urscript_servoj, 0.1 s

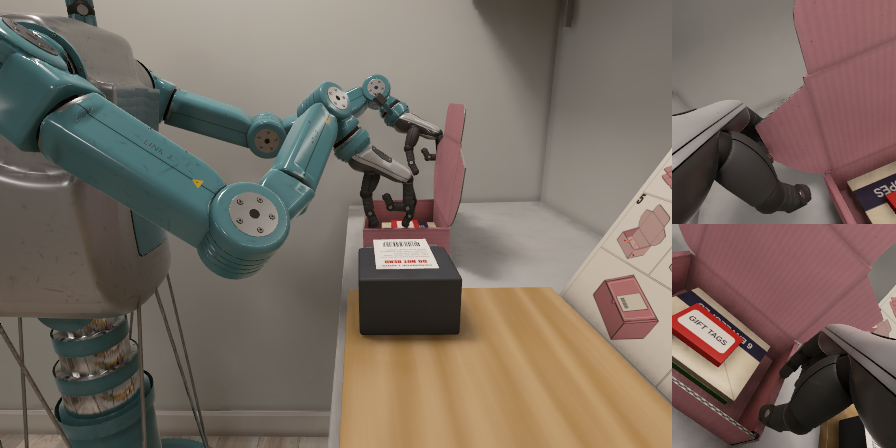R joints 57 13 -47 103 13 -106 64, 556 -82 908, 1 6 -100, 96 -27 0, 23, tips 15 22 124, 15 76 125, 7 44 74. L joints 72 6 -12 53 35 -75 5, 715 135 957, -4 -37 -93, -98 18 -3, 28, tips 15 -17 124, 15 -76 125, 6 -44 75. Torso joints 258. Base. Camera 345 -780 1118, 16 95 -28, 98 -17 -4
servoj([1.0027, 0.2215, -0.8278, 1.7951, 0.2223, -1.8494, 1.1087]) # right
rq_move(194) # right
set_thumb([0.015, 0.022, 0.124]) # right
set_index([0.015, 0.076, 0.125]) # right
set_middle([0.007, 0.044, 0.074]) # right
servoj([1.2517, 0.1025, -0.2159, 0.9297, 0.6196, -1.3050, 0.0890]) # left
rq_move(182) # left
set_thumb([0.015, -0.017, 0.124]) # left
set_index([0.015, -0.076, 0.125]) # left
set_middle([0.006, -0.044, 0.075]) # left
set_torso([0.258])
set_base([0.000, 0.000, 0.0000])

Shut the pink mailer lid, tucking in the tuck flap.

servoj([0.9859, 0.2279, -0.8421, 1.7902, 0.2086, -1.8308, 1.1144]) # right
rq_move(183) # right
set_thumb([0.016, 0.019, 0.125]) # right
set_index([0.015, 0.077, 0.126]) # right
set_middle([0.007, 0.043, 0.074]) # right
servoj([1.1164, 0.1863, -0.2513, 1.1811, 0.6985, -1.3078, 0.1267]) # left
rq_move(197) # left
set_thumb([0.015, -0.023, 0.124]) # left
set_index([0.015, -0.072, 0.125]) # left
set_middle([0.006, -0.044, 0.073]) # left
set_torso([0.257])
set_base([0.000, 0.000, -0.0001])
